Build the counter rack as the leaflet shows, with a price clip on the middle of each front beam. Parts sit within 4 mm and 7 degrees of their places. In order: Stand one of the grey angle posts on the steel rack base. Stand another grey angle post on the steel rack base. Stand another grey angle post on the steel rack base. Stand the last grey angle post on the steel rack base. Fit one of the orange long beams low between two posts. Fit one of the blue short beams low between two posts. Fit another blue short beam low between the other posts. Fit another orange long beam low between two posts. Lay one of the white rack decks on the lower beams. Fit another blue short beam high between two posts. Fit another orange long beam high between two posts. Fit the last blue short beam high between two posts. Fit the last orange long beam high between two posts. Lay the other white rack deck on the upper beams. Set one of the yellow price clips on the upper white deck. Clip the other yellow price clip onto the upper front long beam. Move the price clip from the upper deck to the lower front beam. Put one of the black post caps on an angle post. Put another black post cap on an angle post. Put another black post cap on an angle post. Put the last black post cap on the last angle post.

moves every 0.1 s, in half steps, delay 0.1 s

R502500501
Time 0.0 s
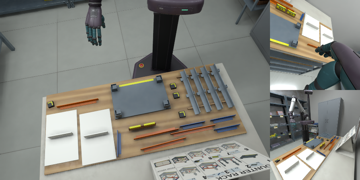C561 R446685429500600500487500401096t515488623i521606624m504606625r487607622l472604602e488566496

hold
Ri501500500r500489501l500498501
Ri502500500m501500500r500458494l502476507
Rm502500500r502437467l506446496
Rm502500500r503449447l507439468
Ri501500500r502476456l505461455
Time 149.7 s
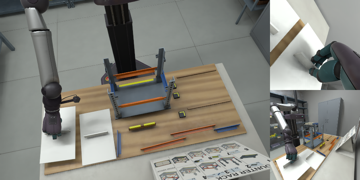C561 R394728318467594494517500402000t515540624i523555625m506555625r490541557l478541552e397621414

R542418520498516499500r500502499e472468533
R551404525498520499500e477454526
R556390529500524500500e483442520
R559386530500526500500e486440516
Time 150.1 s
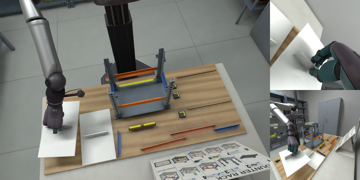C561 R401714321466594497507499400000t515540624i523555625m506555625r490543556l478542551e392616420

R559384530500526500500
R559386532500526500500
R559382532500526500500e505428497
R561384533500526500500e511430493
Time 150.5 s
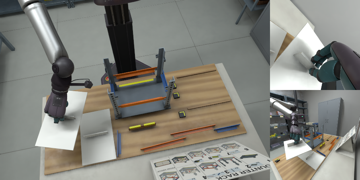C561 R411694327466594502491499400000t515540624i523555625m506555625r490543556l478542551e390605423

R564386534502526501500e513434492
R566390535502528501500e520434485
R574398537502530501500t500514494e527444475
R579410541500534500500
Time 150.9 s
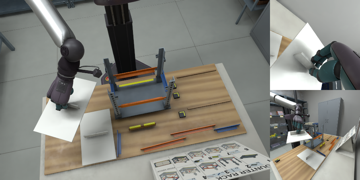C561 R422675332467594507475498403000t515540624i523555625m506555625r490543556l478542551e392593422

R588428544500536500500
R594446548500540500500
R599464550500542500500e555486436
R602478553502544501500e562500428
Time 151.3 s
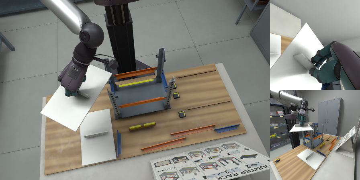C561 R437663340469594513455497411000t514540624i523555625m506555625r490543556l478542551e398585416

R606490556502546501500e570506424
R607496557502546501500e589486422
R607500557502546501500e606456430
R606498556502546501500e622436438
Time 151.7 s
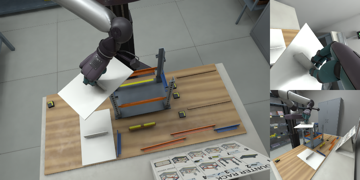C561 R457661351474594521430497429000t514540624i523555625m506555625r490543556l478542551e414583401

R606498556500548500500e629430448
R606498556500548500500e632434458
R604498556500546500500e635440469
R599500552502544501500e630450478
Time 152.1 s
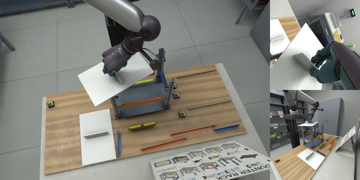C561 R473661359480594527415496448000t514540624i523555625m506555625r490543556l478542551e430573394

R588502546500540500500e611466484
R576504542500534500500e594478489
R559510532500526500500e569494489
R542516525501520498500
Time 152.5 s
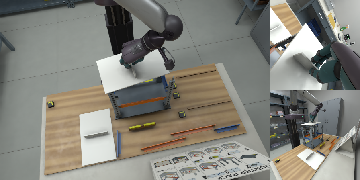C561 R489662368486594530405495470000t514540624i523555625m506555625r490543556l478542551e453566391

R527520515501512498500
R513520511501508498500
R504516506
R499512502
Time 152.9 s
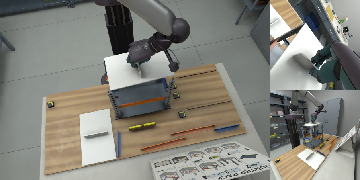C561 R493665370488594531403496476000t514540624i523555625m506555625r490543556l478542551e456568389

R497506501500500500500
hold
R499500502
hold
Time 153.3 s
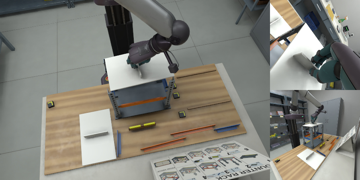C561 R493667370488594532403496476000t514540624i523555625m506555625r490543556l478542551e457569388

hold
hold
hold
R495498503
hold
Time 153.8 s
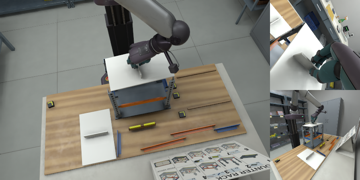C561 R493667370488594532403496476000t514540624i523555625m506555625r490543556l478542551e457569388

R495498503
hold
hold
R497498501499500502500
R497500501499502504500
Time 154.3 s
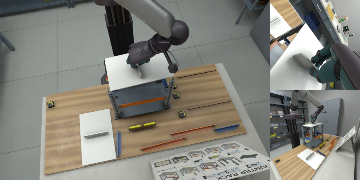C561 R493667370488594532403496476000t514540624i523555625m506555625r490543556l478542551e457569388

hold
R497500501499502504500
R497500503499502504500
R497500503499504504500
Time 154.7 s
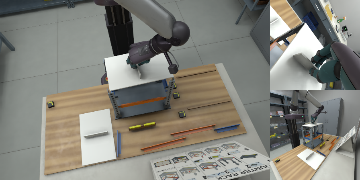C561 R493667370487594531403494477000t514540624i523555625m506555625r490543556l478542551e458570388

hold
R497498501499502502500
hold
R497498501
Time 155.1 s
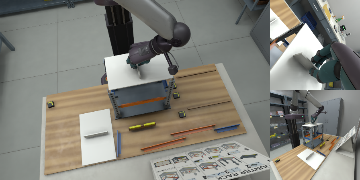C561 R493667370486594531403492479000t514540624i523555625m506555625r490543556l478542551e459570388

hold
R497500501
R497506501
R497514501
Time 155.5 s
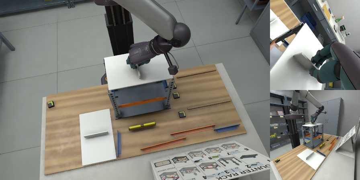C561 R492667370485594531403492479000t514540624i523555625m506555625r490543556l478542551e459570388

R499520502
R499520502
R499514502
hold
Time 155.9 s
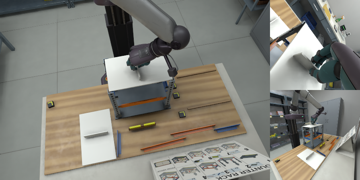C561 R492671370485594531403492479000t514540624i523555625m506555625r490543556l478542551e459572387

hold
hold
R497516501
R497532501500498500500
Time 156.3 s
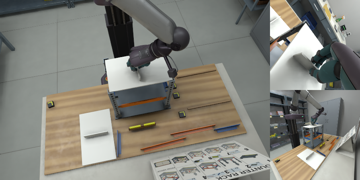C561 R492672370485594531403492478000t514540624i523555625m506555625r490543556l478542551e460573386

R499546504
R499544504
R499530502
hold
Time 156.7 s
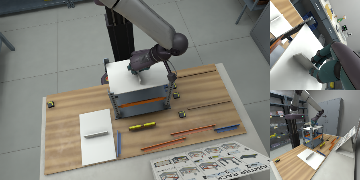C561 R493679370485594531403492478000t514540624i523555625m506555625r490543556l478542551e461577385

hold
hold
R499498504500502500500
R499500504
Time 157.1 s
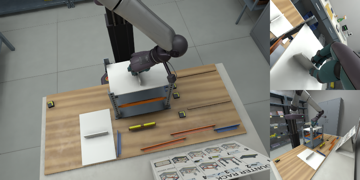C561 R492680370485594531403492478000t514540624i523555625m506555625r490543556l478542551e461578384

R499508504t500514495i499492497
R497514501
R497514501
hold
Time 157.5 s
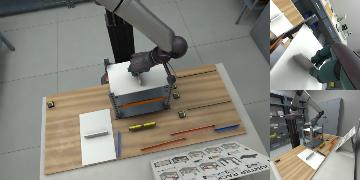C561 R492682370485594531403492479000t514539624i524554625m506555625r490543556l478542551e462579384

hold
hold
R499492502
R499484502
R499480502
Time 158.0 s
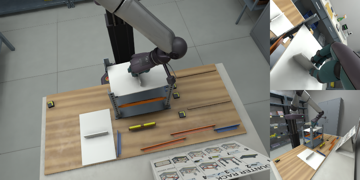C561 R493682370485594531403492479000t514539624i524554625m506555625r490543556l478542551e462580383

R497480503
R497480501
R497480501
hold
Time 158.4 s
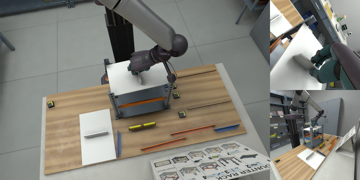C561 R493679370485594531403492479000t514539624i524554625m506555625r490543556l478542551e461578384

Rt501514495m500492496
hold
hold
R497498501499502502500
R497500501499504502500
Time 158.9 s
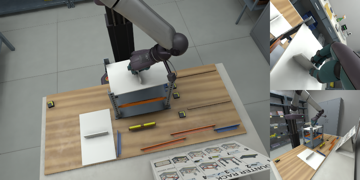C561 R493678370485594531403492479000t514539624i524554625m506555625r490543556l478542551e461577385

R497502501499506502500
R497502501499504502500
R499500502499504502500
hold
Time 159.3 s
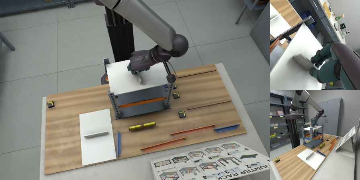C561 R492679370485594531402490481000t514539624i524554625m506555625r490543556l478542551e462578384

R499498502
hold
Rt502514495
R497500501
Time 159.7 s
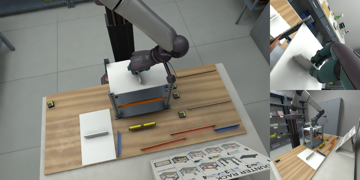C561 R492679370484594531402490482000t514539624i524554625m506555625r490543556l478542551e462578384

R497504501
R497512501
R497518501
R497520501
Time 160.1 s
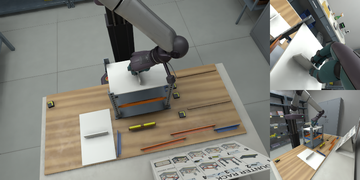C561 R492680370484594531402490482000t514539624i524554625m506555625r490543556l478542551e462579384

R499514502
hold
hold
hold
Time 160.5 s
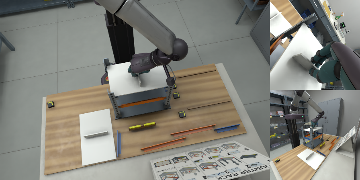C561 R493683370484594531402490482000t514539624i524554625m506555625r490543556l478542551e463580383

R497520503
R497544503
R497562503502500501500
R497564501
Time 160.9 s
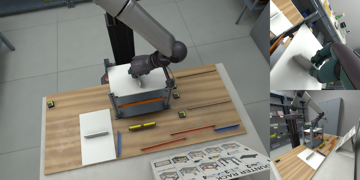C561 R492689370484594532402490482000t514539624i524554625m506555625r490543556l478542551e464585382

R497564501
R497562501e506552489
R497558503e505550491
R497550503e506540494
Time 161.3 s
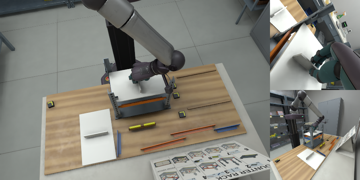C561 R492699370484593532402490482000t514539624i524554625m506555625r490543556l478542551e466591380

R497540501
R499528502
R499516502
hold
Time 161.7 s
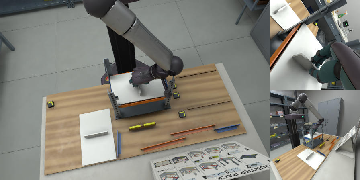C561 R492706370484593532402490482000t514539624i524554625m506555625r490543556l478542551e467598379

hold
hold
R499500502499498497500
R500502500495498496500
R500506500
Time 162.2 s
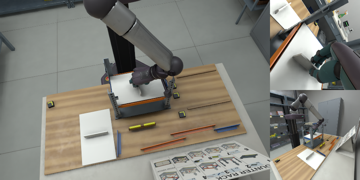C561 R492707370485594532402490482000t514539624i524554625m506555625r490543556l478542551e467598379

R499512502
R499516502
R497518501
hold
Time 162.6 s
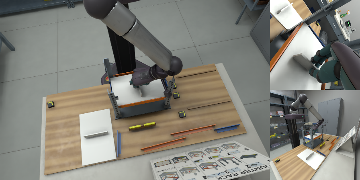C561 R492709370485594530402491481000t514539624i524554625m506555625r490543556l478542551e468599379

Rt503514495i498492497
hold
hold
R497500503
R497494503
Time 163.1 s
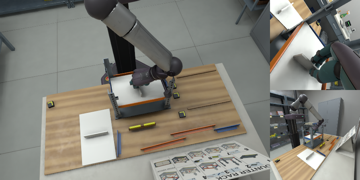C561 R492709369485594530402491481000t514539624i524553625m506554625r490543556l478542551e468600379

R497488501
R497482501
R499476502
R499476504
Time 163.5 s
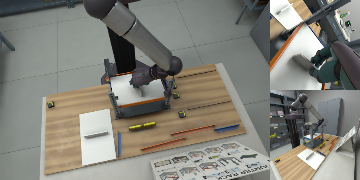C561 R492707369485594530402491481000t515539624i524554625m506555625r490543556l478542551e467598379

hold
R497490501
hold
hold
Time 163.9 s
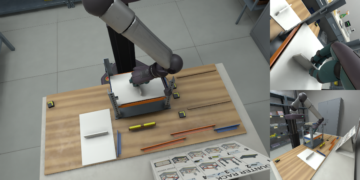C561 R492705369485594530402491481000t515539624i524554625m506555625r490543556l478542551e467596380

hold
R499498502503500499500
R499498504503500497500
R497504503
R497510503
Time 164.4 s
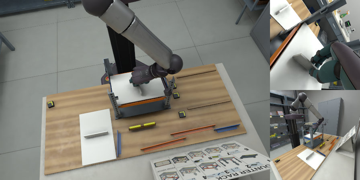C561 R492705370486594531402492481000t515539624i524554625m506555625r490543556l478542551e466596380

hold
hold
hold
hold
R497500501
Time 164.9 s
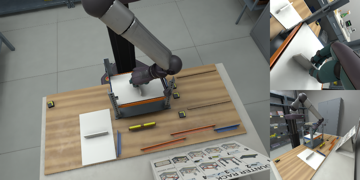C561 R492706370487594531402492481000t515539624i524554625m506555625r490543556l478542551e466597379

R497504501498500499500
R497510501
R497514501
R499516502
R499516502
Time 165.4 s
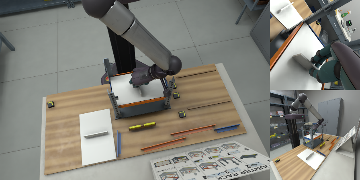C561 R492708370487594531402492481000t515539624i524554625m506555625r490543556l478542551e466598379

R499512502
R497504501
hold
hold
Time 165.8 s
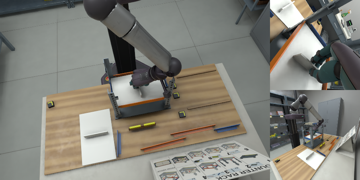C561 R492710370487594531402492481000t514539624i524554625m506554625r490543556l478542551e467600379

R497502501t501508498i499496499m500496499
Rt500501500i500501500m500500501
Rt500498500i500502500m500502500
Rt500496500i500504500m500504500
Rt501492500i500508500m500508499r500499502l500499501
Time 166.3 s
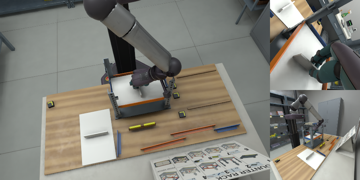C561 R492710370487594531402492481003t514537625i524555625m506555626r490543556l478542551e467600379

Rt501492500r500497503l501497503
Rt501496500r500498506l501498505
Ri500502500r500499504
R499480502r500500503l500500502
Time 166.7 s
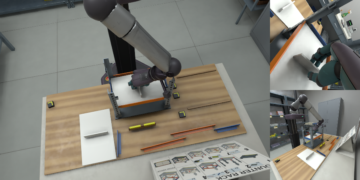C561 R492711370487594531402492481018t515530625i524563625m506563625r490541560l479539555e467600379

R501448498498500499500r500500502l500501503
R511428480494500498500
R525432449488502498500r500500502l500500503
R541448421482502498500r500500502
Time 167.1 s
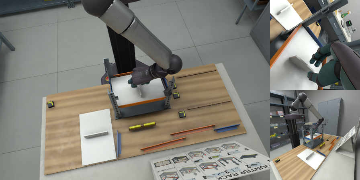C561 R493704368487595529402492481018t515530625i524563625m506563625r490541563l478540557e466595380

R551460405477504499500
R550468407477504499500r500500502
R545474416479502499500
R539478422481502500500
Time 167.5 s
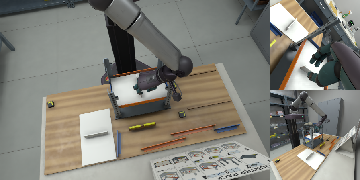C561 R501696353488598518402491484018t515530625i524563625m506563625r490540565l478539559e472592380

R536480425482502498500
R531482426480502497500
R524486424477502499500
R508490425477504499500
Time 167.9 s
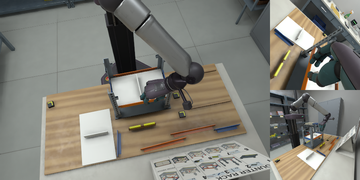C561 R508693339489599508401490487018t515530625i524563625m506563625r490540566l478539559e479594381

R491496425475504498500
R473498430475504498500
R456502437473502499500
R446512448475502500500
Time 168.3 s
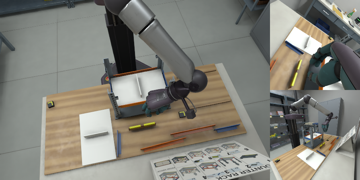C561 R508692325490599494401489490018t515530625i524563625m506563625r490540566l478539559e482597381

R439530463479502499500
R437548475484502499500
R437558481485502499500
R434564482485502499500
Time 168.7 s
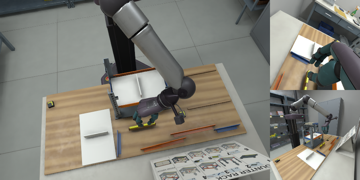C561 R498696316490598482401488493018t515530625i524563625m506563625r490540566l478539559e478599380

R432570483485502499500
R425578483485502501500
R422586482483502501500
R417590478483502501500
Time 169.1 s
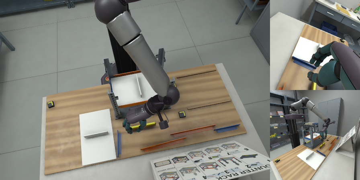C561 R487709313489596473401488495018t515530625i524563625m506563625r490540566l478539559e474606379

R415594478481502500500
R418588479484502499500
R427578484484502499500
R447556489487502500500
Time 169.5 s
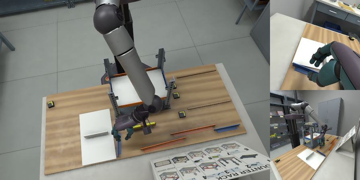C561 R472725308489593464401487498018t515530625i524563625m506563625r490540566l478539559e470618380

R470532496
hold
hold
hold
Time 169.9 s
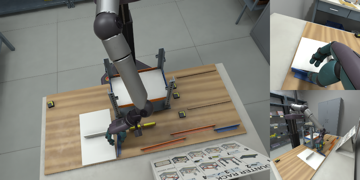C561 R466732306488590459401487500018t515530625i524563625m506563625r490540566l478539559e469625381

R499520502t500502500
R500540500t500506499i499498500m500498500
R500552500t500501500i500501500m500501500
R500548500t500505498i500498499m500498499
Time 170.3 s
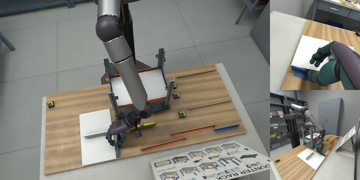C561 R466737306488591459401487500014t515533624i523562625m506563625r490540566l478539559e470628381

R499532502t500499500i500499500m500499500
hold
hold
hold
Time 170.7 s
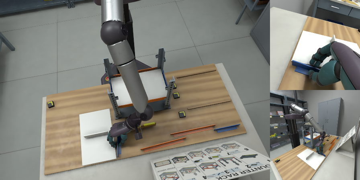C561 R466742306488590459401487500013t515533624i523561625m506561625r490540566l478539559e472636384

Rt500503500i500496500m500496500
hold
Rt500503500i500495500m500496500
Rt500503500i500495500m500496500
Rt499503500i500495500m500496500
